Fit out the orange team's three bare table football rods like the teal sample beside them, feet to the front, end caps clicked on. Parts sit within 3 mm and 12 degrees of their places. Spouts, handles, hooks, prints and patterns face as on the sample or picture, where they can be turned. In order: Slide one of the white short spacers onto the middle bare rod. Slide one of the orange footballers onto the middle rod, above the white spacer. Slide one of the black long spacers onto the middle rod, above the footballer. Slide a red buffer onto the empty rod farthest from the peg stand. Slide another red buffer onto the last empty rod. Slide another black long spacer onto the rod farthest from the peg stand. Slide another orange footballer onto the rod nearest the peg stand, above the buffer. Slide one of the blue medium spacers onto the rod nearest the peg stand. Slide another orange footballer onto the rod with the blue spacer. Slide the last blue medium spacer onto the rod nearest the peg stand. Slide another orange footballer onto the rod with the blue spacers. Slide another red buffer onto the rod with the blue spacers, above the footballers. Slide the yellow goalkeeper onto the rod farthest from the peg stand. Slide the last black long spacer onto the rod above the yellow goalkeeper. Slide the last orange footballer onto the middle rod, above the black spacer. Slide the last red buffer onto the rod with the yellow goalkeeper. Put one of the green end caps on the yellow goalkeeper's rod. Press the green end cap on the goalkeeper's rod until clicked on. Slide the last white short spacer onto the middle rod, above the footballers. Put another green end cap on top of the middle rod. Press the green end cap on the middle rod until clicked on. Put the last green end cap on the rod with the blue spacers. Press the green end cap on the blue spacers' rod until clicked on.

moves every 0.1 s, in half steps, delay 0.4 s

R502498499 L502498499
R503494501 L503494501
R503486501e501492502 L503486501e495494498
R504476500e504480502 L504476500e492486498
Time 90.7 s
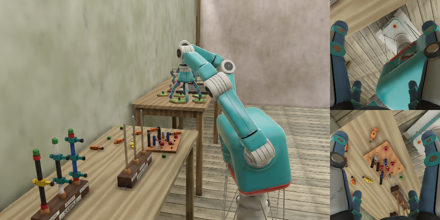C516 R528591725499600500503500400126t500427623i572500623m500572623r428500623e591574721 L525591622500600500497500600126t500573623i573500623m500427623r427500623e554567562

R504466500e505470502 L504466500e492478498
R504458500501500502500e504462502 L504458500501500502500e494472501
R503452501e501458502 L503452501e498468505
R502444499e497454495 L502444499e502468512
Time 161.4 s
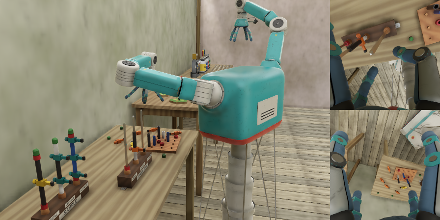C516 R618530745499600500430500428126t500427623i572500623m500572623r428500623e659513698 L473600639487599492483506598037t500525623i593500611m500475624r404500609e460555576

L519578564504510495500
L519580564504510495500
L519580564504512495500
L519578564503512493500
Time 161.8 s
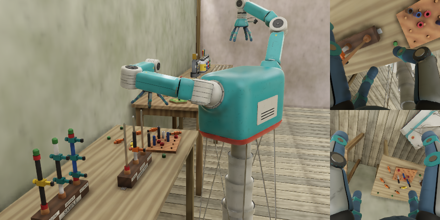C516 R618530745499600500430500428126t500427623i572500623m500572623r428500623e659513698 L478614656491599495492504600037t500525623i593500611m500475624r404500609e462564590

L518580562503510493500
L519580564504510495500
L520578561504510495500
L517566553502510496500
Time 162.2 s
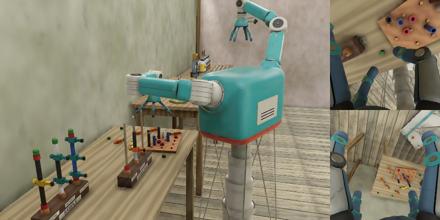C516 R618530745499600500430500428126t500427623i572500623m500572623r428500623e659513698 L482632670495600498500502600037t500525623i593500611m500475624r404500609e468575603

L512548540501508497500
L507524522502504499500
hold
hold
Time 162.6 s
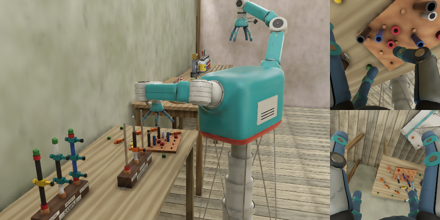C516 R618530745499600500430500428126t500427623i572500623m500572623r428500623e659513698 L486649684499600499507501600037t500525623i593500611m500475624r404500609e477585614

hold
L502508499
L502524499
L502548499
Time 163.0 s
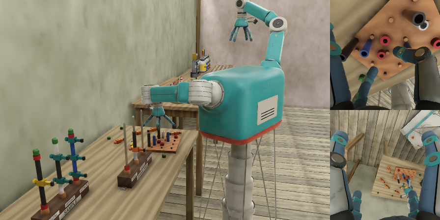C516 R618530745499600500430500428126t500427623i572500623m500572623r428500623e659513698 L487654688500600500510500599037t500525623i593500611m500475624r404500609e480587617

L500566500
L502576499
L502570499
L502554499
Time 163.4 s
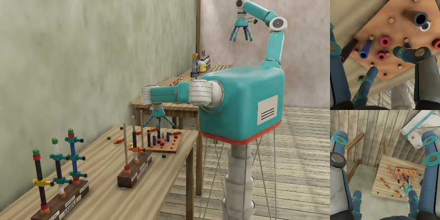C516 R618530745499600500430500428126t500427623i572500623m500572623r428500623e659513698 L487658688500600500510500600037t500525623i593500611m500475624r404500608e482590617

L500532500
L500512500
hold
hold
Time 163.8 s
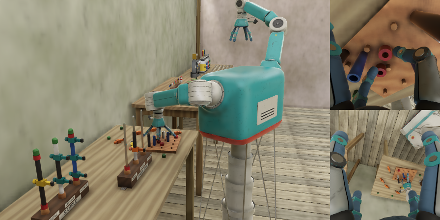C516 R618530745499600500430500428126t500427623i572500623m500572623r428500623e659513698 L487674688500600500510500600037t500525623i593500611m500475624r404500609e487599619

Lt500496500m500506500
Lt500495500
Lt500495500m500506499
Lt500495500m500507499
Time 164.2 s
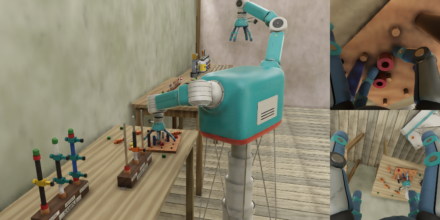C516 R618530745499600500430500428126t500427623i572500623m500572623r428500623e659513698 L487677688500600500510500600037t500525623i593500611m500475624r404500608e488600619

Lt500495500i503500497m500506500
Lt500495500m500505500
Lt500498499m500503499
Lt500495497i502500498m500508495r502500502
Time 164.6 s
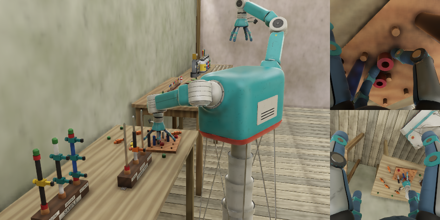C516 R618530745499600500430500428126t500427623i572500623m500572623r428500623e659513698 L487677688500600500510500600026t500520623i593500611m500480623r404500608e488600619

Lt500491495i499500501m500513492r505500504
Li496500503m500513493r505500504
L502494499t500491495i495500504r505500504
L502470499i495500503m500512495r505500504
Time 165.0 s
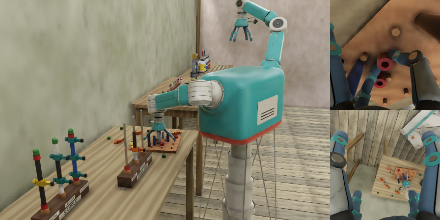C516 R618530745499600500430500428126t500427623i572500623m500572623r428500623e659513698 L487677688500600500510500600021t500518624i593500612m500483624r404500609e488600619

L499440498t500491496i496500503r505500504
L497412492i496500502r506500504
L496396483i496500503m500513494r506500504
L492390472500502500500
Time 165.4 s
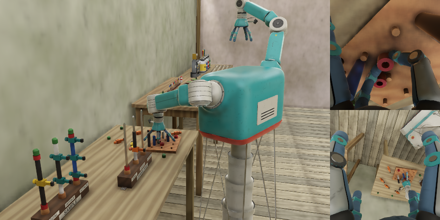C516 R618530745499600500430500428126t500427623i572500623m500572623r428500623e659513698 L487676688500600500510500600019t500517623i588500615m500485622r409500613e487598619

L487394458500504500500i497500502r505500503
L484400446499506498500i501500499
L482408435499506498500
L480412432500506500500i501500499r502500501
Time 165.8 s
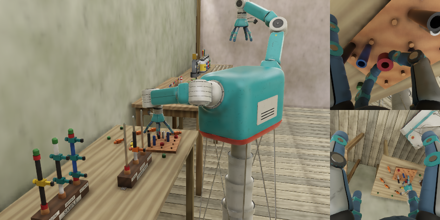C516 R618530745499600500430500428126t500427623i572500623m500572623r428500623e659513698 L486657686500600500510500599019t500516623i584500618m500484623r416500618e477587614

L479412430500506500500i498500501
L479412430499506498500i496500502r502500501
L481414429497506499500
L479414430498506501500i497500502
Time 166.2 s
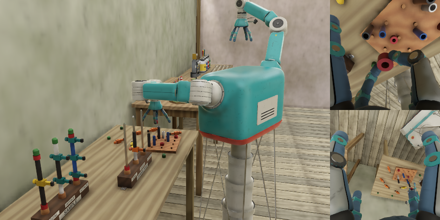C516 R618530745499600500430500428126t500427623i572500623m500572623r428500623e659513698 L483637674500600500514500599019t500516623i583500618m500484623r420500620e467575601

L479412430500506500500i497500502
L479418426499506498500
L477422420499506498500i500500499r501500500
L474436412500506500500
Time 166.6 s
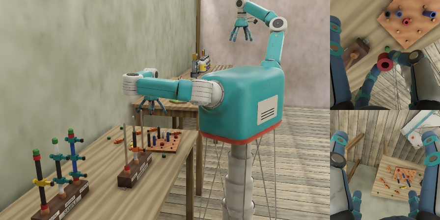C516 R618530745499600500430500428126t500427623i572500623m500572623r428500623e659513698 L478619659500600500519500598019t500516623i580500620m500484623r421500621e461565586

L471452407500506500500i500500499r501500500e499472406
L476474418498506501500i497500501r502500501
L482488438
L491498463499502498500
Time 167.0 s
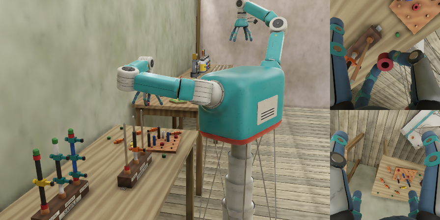C516 R618530745499600500430500428126t500427623i572500623m500572623r428500623e659513698 L473602643500600500523499597019t500516623i578500621m500484623r422500621e458557569

L495498484
L498498494
hold
hold
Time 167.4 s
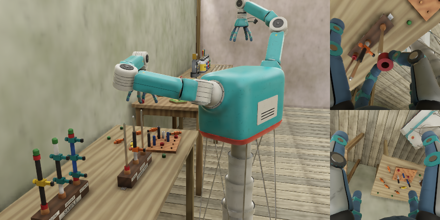C516 R618530745499600500430500428126t500427623i572500623m500572623r428500623e659513698 L468598627500600500527500596019t500516623i576500621m500484623r424500622e459555555

hold
L500520500t500493497m500511495
L500542500501500502500t500494497m500510495
L502548499t500494498m500509496
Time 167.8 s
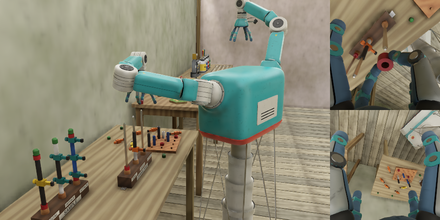C516 R618530745499600500430500428126t500427623i572500623m500572623r428500623e659513698 L468598626501600500527500596019t500516623i575500622m500484623r424500622e459555554

L502540499t500495498i501500500m500508496r499500499
L502536499i502500499m500507497r498500499
L502534499499500503500i503500499r497500498
L503526501499500513500i503500498r496500498
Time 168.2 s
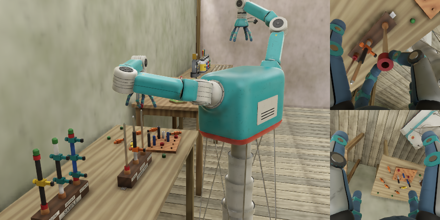C516 R618530745499600500430500428126t500427623i572500623m500572623r428500623e659513698 L468605626500600500527500596019t500517623i575500622m500484623r425500622e459558554

L504518500497502525500t500495498i503500498
L504512500499502532500i503500499m500506497r497500499
L504512500498502534500i503500499r498500499
L506514498498502534500r498500499
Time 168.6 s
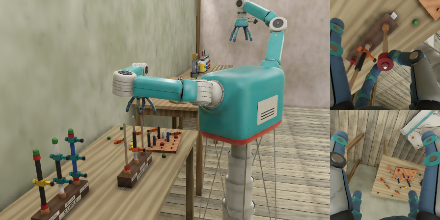C516 R618530745499600500430500428126t500427623i572500623m500572623r428500623e659513698 L468613626496600500527501596020t500517623i578500621m500484623r422500620e458561554

L504514500497502533500
L504514500497504533500
L504514500497504533500e499500532
L504514500497504533500e498504534
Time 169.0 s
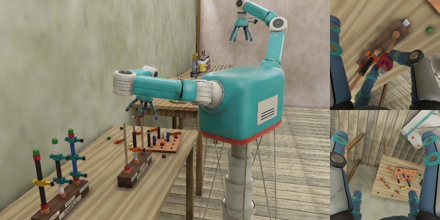C516 R618530745499600500430500428126t500427623i572500623m500572623r428500623e659513698 L468616626472596499527509596020t500517623i581500619m500484623r419500619e458561558

L504516500497506533500e500510540
L504516500497506533500e501508542
L503522498498506530500e505496544
L503544498499504517500e505500537
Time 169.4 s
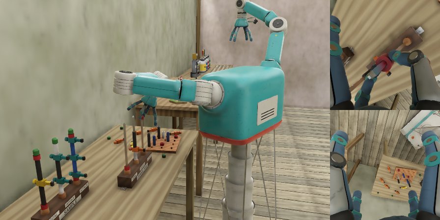C516 R618530745499600500430500428126t500427623i572500623m500572623r428500623e659513698 L468619626449586498526518595020t500517623i581500619m500484623r418500619e457562566

L502568499e502518529
L502584499e498544523
L502584499e501556521
L502584499e502558518
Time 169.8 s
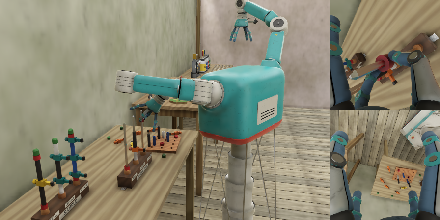C516 R618530745499600500430500428126t500427623i572500623m500572623r428500623e660513698 L468625626433574499526524593020t500516623i581500619m500483623r418500619e458562574

L502582499e503554515
L502582499
L502578499
L502564499
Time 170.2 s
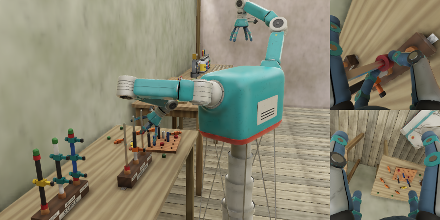C516 R618530745499600500430500428126t500427623i572500623m500572623r428500623e659513698 L468643626433574499526524593020t500516623i581500619m500483623r418500619e458573579

L502540499
L502518499
hold
hold
